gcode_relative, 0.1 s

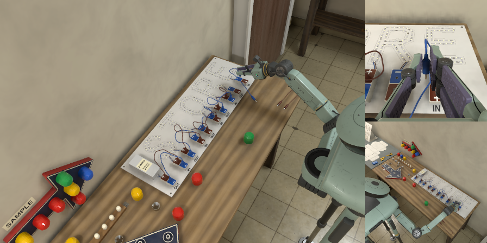R 765 -460 908, 88 0 -47, 0 -100 0, 11. Base. Camera 250 716 2102, 39 -49 -78, -84 -54 -8

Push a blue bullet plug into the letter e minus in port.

G91 G1 X2.4 Y-5.2 Z-7.6 A0.0 B0.0 C0.0 S9.8
